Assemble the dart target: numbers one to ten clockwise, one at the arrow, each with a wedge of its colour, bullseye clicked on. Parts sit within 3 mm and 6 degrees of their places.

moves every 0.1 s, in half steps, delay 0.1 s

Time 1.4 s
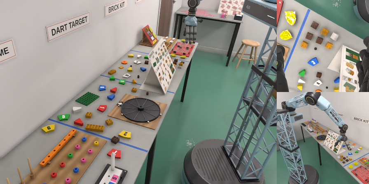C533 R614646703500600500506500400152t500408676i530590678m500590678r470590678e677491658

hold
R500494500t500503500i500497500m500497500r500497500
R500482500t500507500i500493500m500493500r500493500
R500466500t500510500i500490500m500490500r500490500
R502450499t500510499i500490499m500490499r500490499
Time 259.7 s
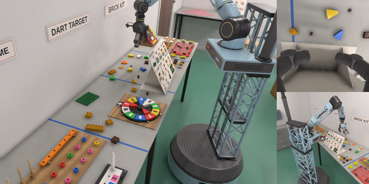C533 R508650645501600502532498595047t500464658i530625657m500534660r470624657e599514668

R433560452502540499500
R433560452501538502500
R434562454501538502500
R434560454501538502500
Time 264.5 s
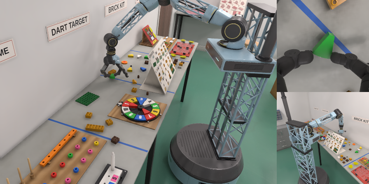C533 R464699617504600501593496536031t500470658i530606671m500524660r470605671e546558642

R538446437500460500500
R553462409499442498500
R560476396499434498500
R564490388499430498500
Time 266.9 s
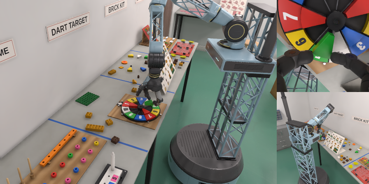C533 R530694529502600506443496582031t500470658i530605671m500524660r470605671e540541604

R498500501
R500502503501500502500
R499504506505500504500
R499506506
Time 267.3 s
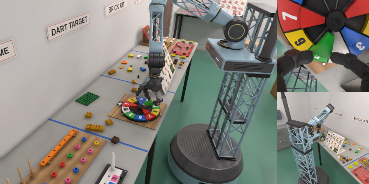C533 R530694529501600507443495582031t500470658i530605671m500524660r470605671e540541604

R500510503504498502500
R500512503
R500512500
R499512498
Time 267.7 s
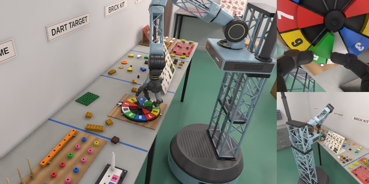C533 R530696530500600509442493581031t500470658i530605671m500524660r470605671e539542601

R497512500
R497512500
R500512500
R503512500
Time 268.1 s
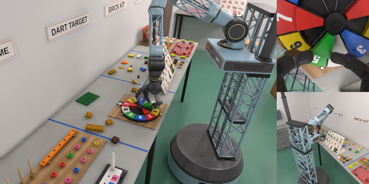C533 R530698530500600509442492581031t500470658i530605671m500524660r470605671e538543601

R503512500
R501512502
R500510500
hold
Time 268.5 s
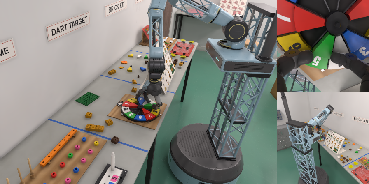C533 R530701530500600509442492581031t500470658i530605671m500524660r470605671e537545600

hold
hold
Rt500502499m500498500
R500498500t500501500m500499500
Rt500499500m500501500
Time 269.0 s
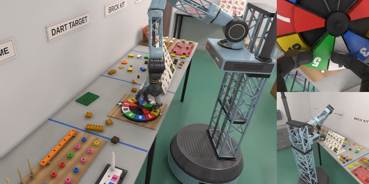C533 R530701530500600509442492581031t500470658i530605671m500525660r470605671e537546600

hold
Rt500498500m500502500
Rt500497500i500504497m500504500r500505497
Rt500498500i500511493r500511493
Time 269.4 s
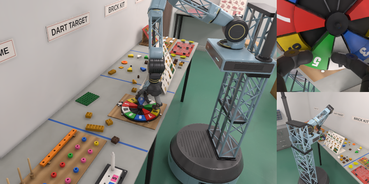C533 R530701530500600509442492581033t500469658i530605671m500526660r470605671e537546600

Rt500499500i500513491r500513491
Ri500512492r500512491
Rt500501500i500509493r500509493
R500496500t500499500i500506495m500502500r500507495
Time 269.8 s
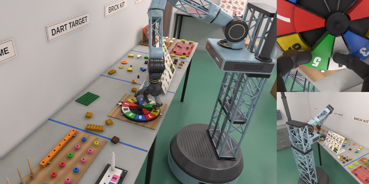C533 R530701530500600509442492581038t500468658i530620661m500529660r470619662e537546600

R500486500t500496500m500505500
R497472502500504500500i500504496
R489454508500508500500
R471448521500520500500
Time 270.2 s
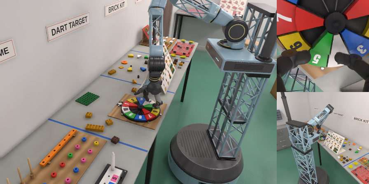C533 R530697530500600509443492582045t500465657i530621660m500533660r470624657e538543600

R438454540500538500500r500500499
R411470555500554500500
R397484566499564498500r500501499
R394494568500568500500
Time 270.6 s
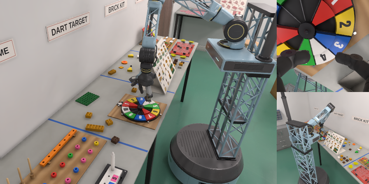C533 R516689539502600509469492595046t500464657i530622660m500534660r470624657e542538608

R393498574500570500500
R400500576500570500500
R410500583500570500500
R424500593501572502500
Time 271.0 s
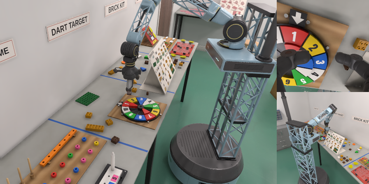C533 R496689554506600506518493598046t500464657i530622660m500534660r470625657e542542617

R437500600500572503500
R450500608500570503500
R463500616501570502500
R477500621501570502500
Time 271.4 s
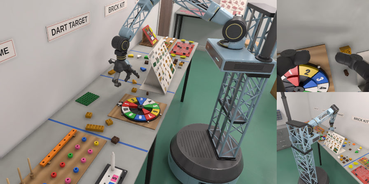C533 R484689575508600502563493577046t500464657i530622660m500534660r470625657e545544627

R491500626501570502500
R496498630501568502500
R499498630501568502500e533484548
R499500627500568500500e533486545
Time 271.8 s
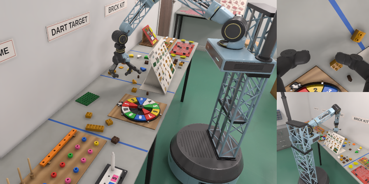C533 R482688600507600499592494538046t500464657i530622660m500534660r470625657e551541638

R500500629500568500500
R501498630502568499500
R506500630503570500500
R512500628503570500500
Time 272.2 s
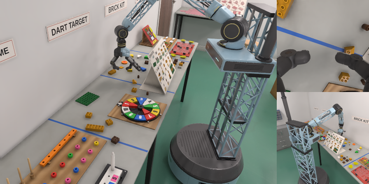C533 R482688626506600496599493490046t500464657i530622660m500534660r470625657e558539648

R519500627501570502500
R525500625500570500500e543500555
R532500625502570499500e546500556
R541500621502570499500e553502563
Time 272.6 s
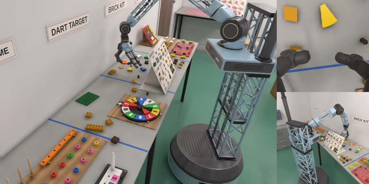C533 R487689652503600495582494443046t500464657i530622660m500534660r470625657e565538657

R549500618503570500500e554498557
R557500615502570499500e557496555
R558500613502570499500e557496550
R562498611502572499500e561500552
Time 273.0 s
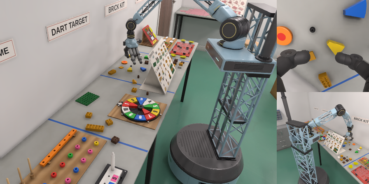C533 R497688675501600495545495411046t500464657i530622660m500534660r470625657e576538669

R566500610502572499500e564500550
R568500609502570499500e564502547
R569500608500570500500e565502544
R572500606500570500500e566504543
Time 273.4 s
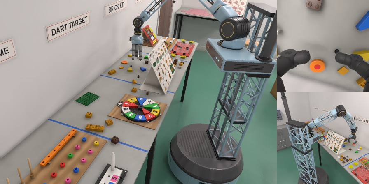C533 R510688698499600496496496400046t500464657i530622660m500534660r470625657e589538679

R574500604500570500500e565506542
R573506603500570497500e561512539
R569514598500568497500e556520539
R560528585500558500500
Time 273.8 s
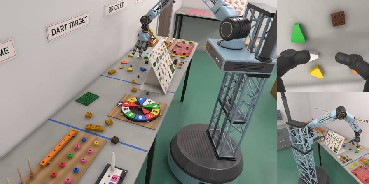C533 R525689719498600496448495415046t500464657i530622660m500534660r470625657e602540688

R543542558500540500500
R524550532500522500500
R507544512502508499500
R502530503
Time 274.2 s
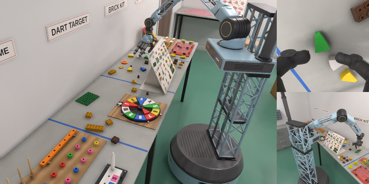C533 R533698729497600496428495431046t500464657i530622660m500534660r470625657e607546693

R500514500
hold
hold
hold
hold
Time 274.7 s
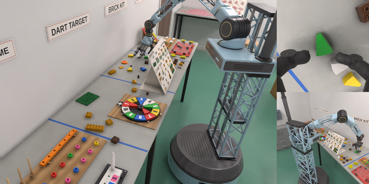C533 R533701730497600497428496431046t500464658i530622660m500534660r470625657e606549694

R490502497
R486506498500498500500
R486516498
R496522501
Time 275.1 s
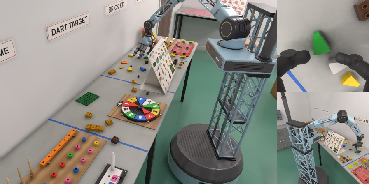C533 R531701730497600497429496430046t500464657i530622660m500534660r470625657e605549694

R501520502
R501512502
R500506500
hold
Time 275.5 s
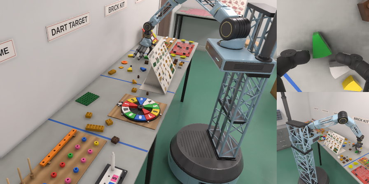C533 R531705730497600497429496430046t500464658i530622660m500534660r470625657e604552694

hold
Rt500502500i500503497m500496500
Rt500506500m500493500
Rt500509500m500490500
Rt500506500m500495500
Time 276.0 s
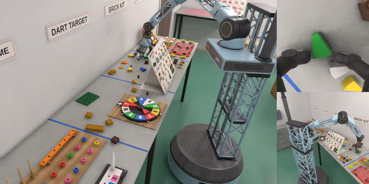C533 R531705730497600497429496430039t500467658i530621660m500529660r470625657e604553694

Rt500504500m500495500
Rt500498500m500499499
Rt500500499i500502498m500496498r500496503
Ri500499501r500493506
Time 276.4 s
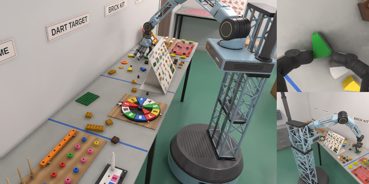C533 R531705730497600497429496430032t500470658i530621661m500525660r470625657e604553694

Rt500502499i500498502m500496499r500493506
Ri500497502r500492506
Rt500502500i500497502r500492506
Rr500493505
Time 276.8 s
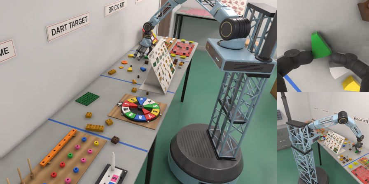C533 R531705730497600497429496430031t500470657i530617664m500525660r470616664e604553694

Ri500495503r500494504
R500498500
R500488500i500494504r500497502
R500476500
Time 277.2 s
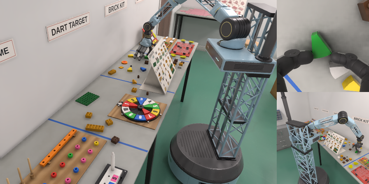C533 R531705730497600497429496430031t500470658i530612667m500524660r470609669e604553694

R499454496
R496440488
R486438461500496500500t500503499r500501499
R475448429500494500500i500501500
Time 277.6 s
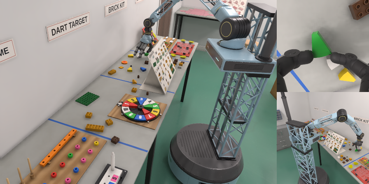C533 R530695728497600497429496430031t500470658i530609669m500524660r470608669e605546693

R464464400500492500500i500501499r500502499
R459478386499490498500
R457492380499488498500
R457496380499490498500
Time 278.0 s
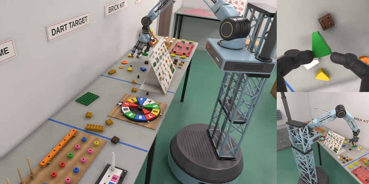C533 R523689708497600497433496426031t500470658i530609669m500524660r470610668e601536685

R459500376499490498500
R457498378500490500500
R457500378500488500500
R457500378500488500500
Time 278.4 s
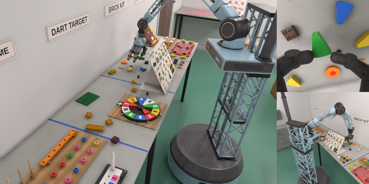C533 R514689684498600497439496421031t500470658i530610668m500524660r470610668e590531675

R459500376499488498500
R459498376499488498500
R459498376498486501500
R462500377500486500500
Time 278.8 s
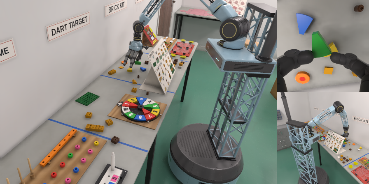C533 R505689659499600497446497416031t500470658i530610668m500524660r470610668e578528664

R463500376500484500500
R462498377499482498500
R463498376499482498500
R466500376500482500500
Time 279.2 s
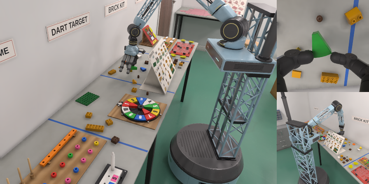C533 R498689634499600497456497410031t500470658i530610668m500524660r470610668e568527651

R469500374500480500500
R472500374502478499500
R475500375502478499500
R478500372500476500500
